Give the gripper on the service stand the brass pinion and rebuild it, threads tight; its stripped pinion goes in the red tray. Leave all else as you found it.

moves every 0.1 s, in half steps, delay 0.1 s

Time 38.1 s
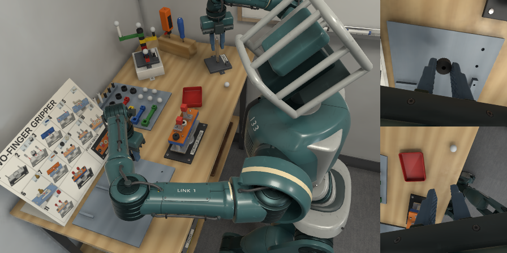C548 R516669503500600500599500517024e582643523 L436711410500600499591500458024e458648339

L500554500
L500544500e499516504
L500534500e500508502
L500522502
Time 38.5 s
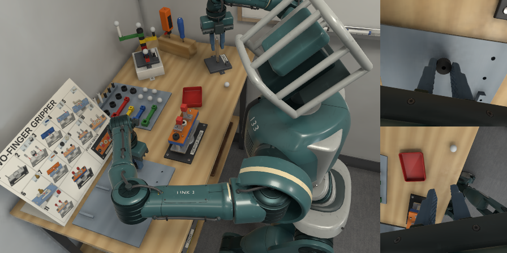C548 R516669503500600500599500517024e582643523 L436722410500600500591500458024e458654340

L500516500500500500512
hold
hold
hold
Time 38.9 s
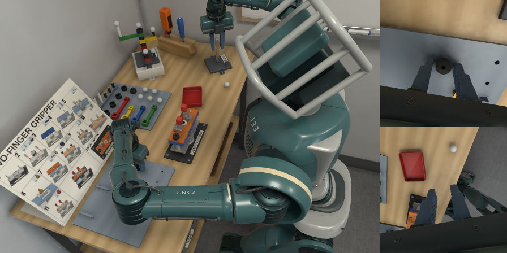C548 R516669503500600500599500517024e582643523 L436725410500600500591500458036e457655340

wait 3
L502480500
L504458501500502500500
L513440503500512500500
L528432504500524500495
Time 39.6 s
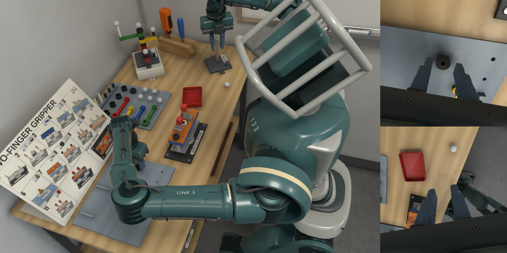C548 R516669503500600500599500517024e582643523 L437721410500600500591500458036e458653339

L542426505500530500500
L555428507500534498500e505460493
L561430507500536498500e505460497
L565432509500536500500e506464501
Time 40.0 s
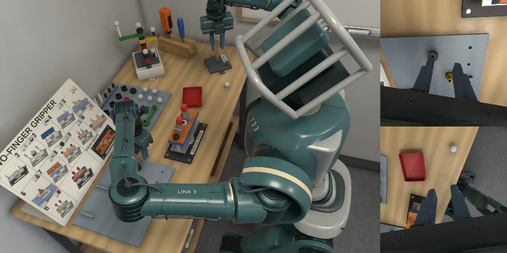C548 R516669503500600500599500517024e582643523 L445705411500600500579500439031e458646338

L568436512500536498500e507468505
L567440516500536498500e507468515
L562452523500534500500
L558464533500530500500
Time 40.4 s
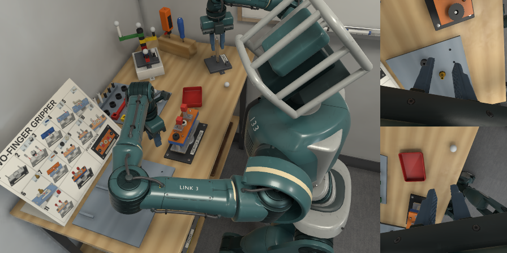C548 R516669503500600500599500517024e582643523 L460691414500600500559500420031e460638339

L551478536500524498500
L539490539500520498500
L529496533500518500500
L522500526500514500500
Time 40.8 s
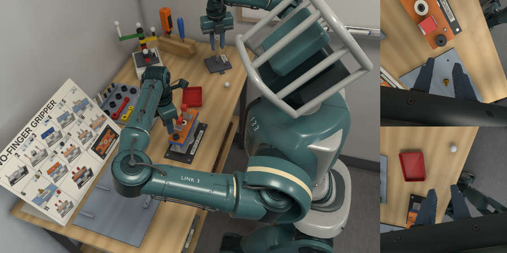C548 R516669503500600500599500517024e582643523 L471685421500600500542500409031e461635347

L511500514
L503500505
L500500500500500500500
hold
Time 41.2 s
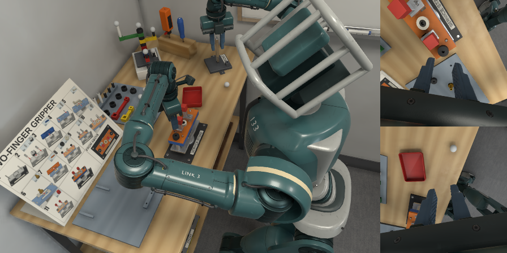C548 R516669503500600500599500517024e582643523 L474685425500600500537500407031e462635351

L500504500
L500518500
L500536500
L500548500e496516499
L500552500
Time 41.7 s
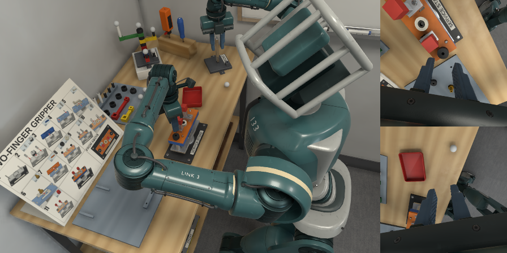C548 R516669503500600500599500517024e582643523 L474689425500600500537500407031e461637351

L500546500
L500540500
L500532500
L500522500
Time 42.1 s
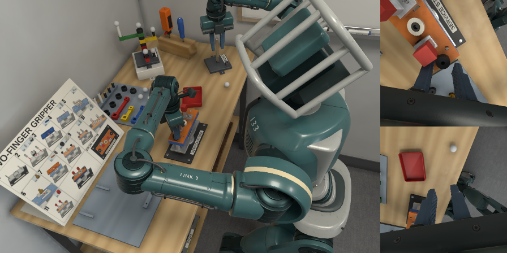C548 R516669503500600500599500517024e582643523 L474699425500600500537500407031e460642351

L500510500
hold
L500500500
L500500500500500500485
hold
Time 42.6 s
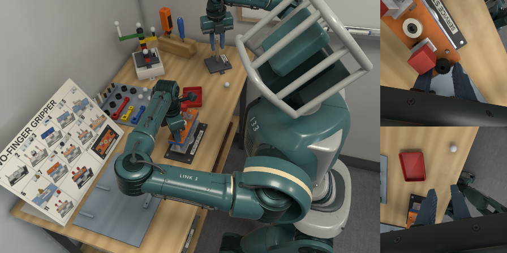C548 R516669503500600500599500517024e582643523 L474702425500600500537500407031e460643351

hold
hold
hold
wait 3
L500500498500462500500
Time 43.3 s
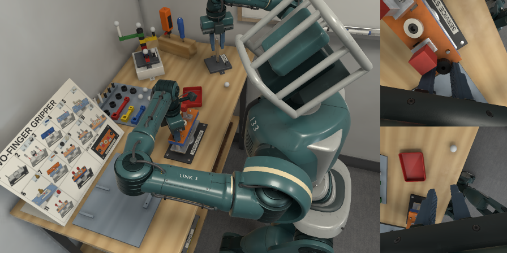C548 R516669504500600500599500517024e582643523 L474702425500600500537500407024e460643351

L500500498500422500500e502488500
L500500498500402500500
L500500498500402500510
L500500498500436500504e502490500
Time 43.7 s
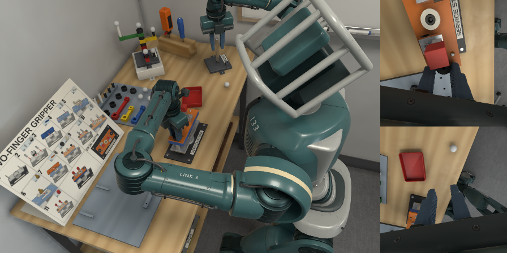C548 R516669504500600500599500517024e582643523 L474702425500600500575500434024e460642352

L500500498500476500500
L490500492
L483502489
L496502509
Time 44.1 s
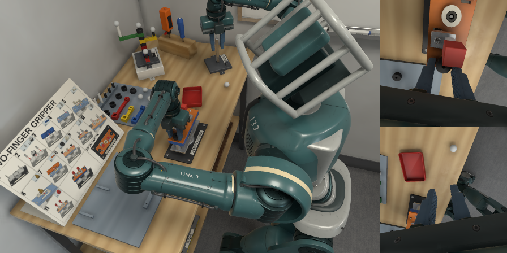C548 R516669504500600500599500517024e582643523 L473702424500600500591500458028e460641351

L509500531
L518500527
L517500504
L503500477
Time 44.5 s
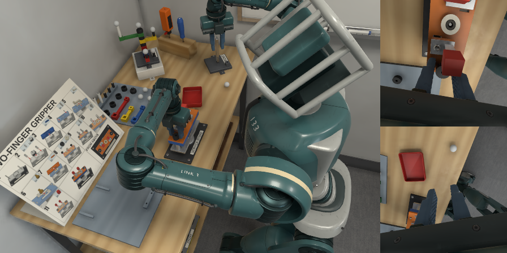C548 R516669504500600500599500517024e582643523 L475702427500600499591499458028e461641354

L489498459
L484500471
L485500495e501494494
L497500525
